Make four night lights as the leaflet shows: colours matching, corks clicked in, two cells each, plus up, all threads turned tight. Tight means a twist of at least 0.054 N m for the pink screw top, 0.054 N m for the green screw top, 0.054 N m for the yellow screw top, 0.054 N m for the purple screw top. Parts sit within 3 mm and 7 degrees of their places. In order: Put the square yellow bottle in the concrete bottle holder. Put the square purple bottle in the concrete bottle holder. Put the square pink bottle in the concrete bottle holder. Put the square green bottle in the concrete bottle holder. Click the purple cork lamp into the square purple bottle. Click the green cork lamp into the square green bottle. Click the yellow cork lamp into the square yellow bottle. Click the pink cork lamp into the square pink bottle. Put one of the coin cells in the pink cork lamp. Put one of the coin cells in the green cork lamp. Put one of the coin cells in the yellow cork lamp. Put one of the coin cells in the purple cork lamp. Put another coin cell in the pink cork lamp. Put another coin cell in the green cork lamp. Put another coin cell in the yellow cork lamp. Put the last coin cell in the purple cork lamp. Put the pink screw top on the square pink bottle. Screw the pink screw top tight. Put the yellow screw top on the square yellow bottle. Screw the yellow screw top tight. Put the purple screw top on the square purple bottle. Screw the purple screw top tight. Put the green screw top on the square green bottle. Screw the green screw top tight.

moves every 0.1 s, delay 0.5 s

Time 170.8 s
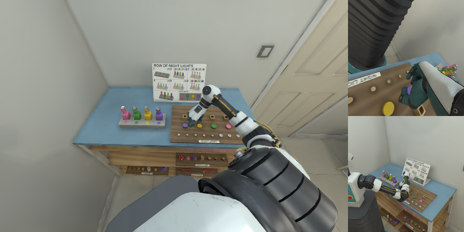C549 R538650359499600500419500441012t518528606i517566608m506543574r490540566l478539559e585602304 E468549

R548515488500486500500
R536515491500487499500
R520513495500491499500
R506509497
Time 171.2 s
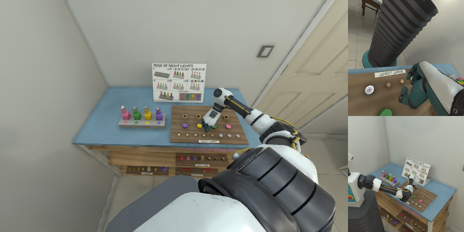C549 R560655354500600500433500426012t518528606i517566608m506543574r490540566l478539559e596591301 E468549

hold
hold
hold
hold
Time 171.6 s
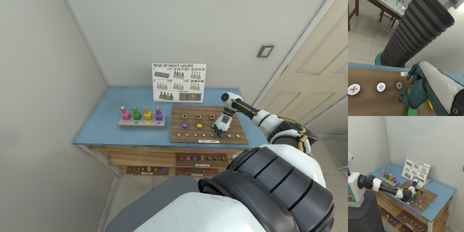C549 R577661350499600500446500416012t518528606i517566608m506543574r490540566l478539559e599587299 E468549

hold
hold
hold
R498498500
hold
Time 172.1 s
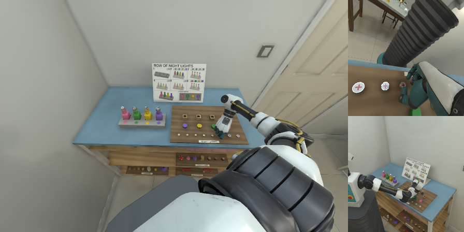C549 R578663350500600500448500415012t518528606i517566608m506543574r490540566l478539559e598590299 E468549

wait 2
R500502501500499500500
R500506502
R499508501
R499507500
R499504499
hold
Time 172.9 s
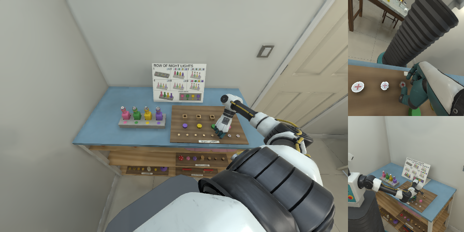C549 R578663350500600500448500415012t518528606i517566608m506543574r490540566l478539559e598590299 E468549

hold
Rt500505500i501495500
hold
Ri501495500
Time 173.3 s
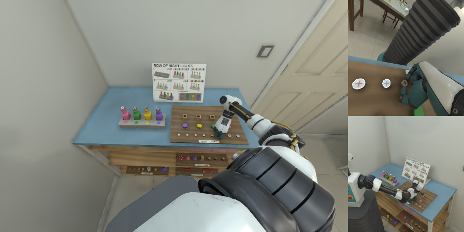C549 R578667351500600500448500414012t518528606i517566608m506543574r490540566l478539559e595594299 E468549

Ri500495500
Rt500499499i500498499
Rt500501498i501497498m500500497r500500497l501501498
Ri501497498
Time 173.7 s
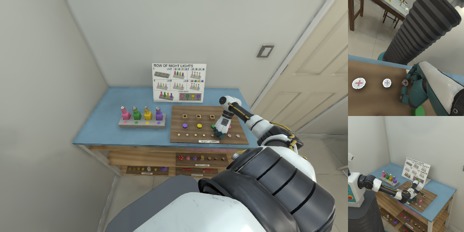C549 R578667351500600500448500414008t518530606i518564608m506543574r490540566l478539559e595595299 E468549

Rt500504499i500496499m500500497r500500497l501501497
Rm500500497r500500497
Rm500500497r500500497l500500498
Rm500500497r500500497l500500498
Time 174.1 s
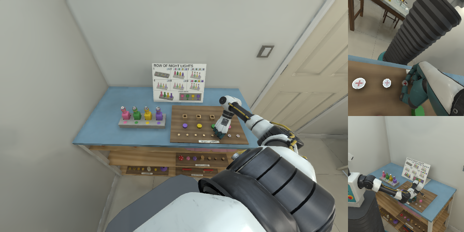C549 R578667351500600500448500414006t518531606i518561608m506543573r490540566l478539559e595595299 E468549

Rm500500497r500500497l500500498
R498496499500501500500
R495491500500502500500m500501498r500501498l500501498
R485485503500505500500
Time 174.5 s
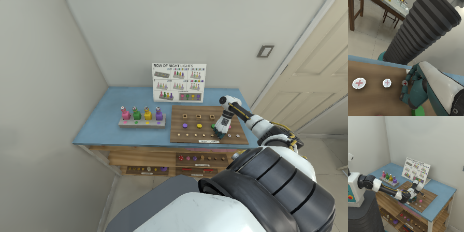C549 R578667351500600500448500414006t518531607i518561608m506543569r490540562l479540556e595595299 E468549

R469480507500508499500
R454478510500510500500i501496498r499501499
R445478512500510500500
R442479513500510500500
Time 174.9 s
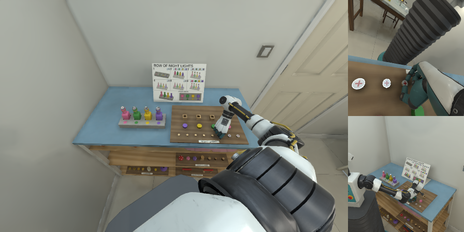C549 R578667351500600500448500415006t518531607i518561608m506543566r490540559l479540554e595594299 E468549

R441480514500511500500
R442481513500511500500
R442481513500512500500
R443481513500512500500
